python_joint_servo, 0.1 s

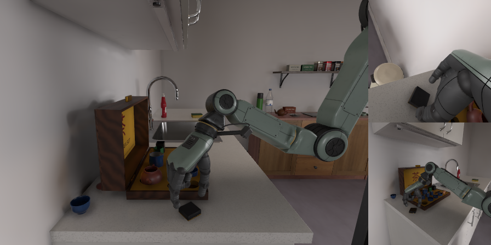R joints -7 15 102 18 -85 -28, 626 145 52, 0 0 -100, 79 61 0, 40, tips 19 15 149, 19 97 150, 7 52 89, -13 48 79. Torso joints 737. Base. Camera 628 582 354, 3 -97 -23, -100 -3 0
arm.servo_j([-0.117, 0.267, 1.780, 0.318, -1.479, -0.482])
arm.gripper.move(0.040)
arm.move_thumb(0.019, 0.015, 0.149)
arm.move_index(0.019, 0.097, 0.150)
arm.move_middle(0.007, 0.052, 0.089)
arm.move_ring(-0.013, 0.048, 0.079)
torso.move(0.737)
base.move(0.000, 0.000, 0.000)

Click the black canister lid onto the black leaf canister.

arm.servo_j([-0.117, 0.257, 1.759, 0.319, -1.451, -0.491])
arm.move_thumb(0.019, 0.016, 0.149)
arm.move_index(0.019, 0.096, 0.150)
arm.move_middle(0.007, 0.053, 0.089)
arm.move_ring(-0.013, 0.048, 0.080)
